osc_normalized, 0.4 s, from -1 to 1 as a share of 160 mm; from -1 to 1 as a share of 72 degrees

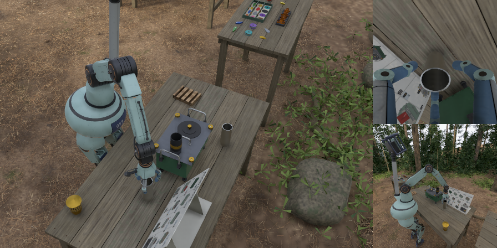R 413 -304 130, 0 -1 -100, -35 94 -1, 80, tips 0 -47 146, 42 24 147, -42 24 147. Base. Camera 953 -1168 1575, -27 65 -71, 90 42 5

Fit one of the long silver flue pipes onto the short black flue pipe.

[0.000, 0.000, 0.000, 0.000, 0.000, 0.000, 0.06, 0.000, 0.035, 0.000, -0.020, -0.009, 0.000, 0.021, -0.009, 0.000, 0.000, 0.000, 0.000]
